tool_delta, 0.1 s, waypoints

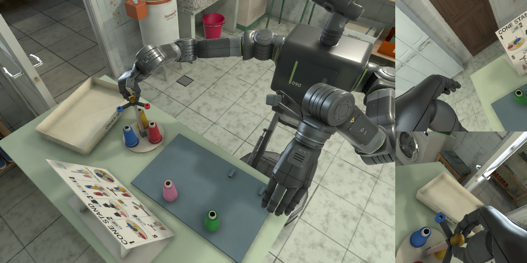R -260 693 726, 0 100 0, -92 0 39, 16, tips 15 31 124, 24 62 126, 6 61 125, -10 43 56, -22 42 51. L 182 561 282, 0 100 0, 56 0 83, 96, tips 15 12 123, 21 -106 124, 4 -106 125, -13 -107 122, -28 -104 102. Camera 941, -1 78 63, 100 1 0

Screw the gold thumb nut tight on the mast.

R499501499500500489504t500498500i499502500m500503500r500500500l501499501 L500500500500500500500
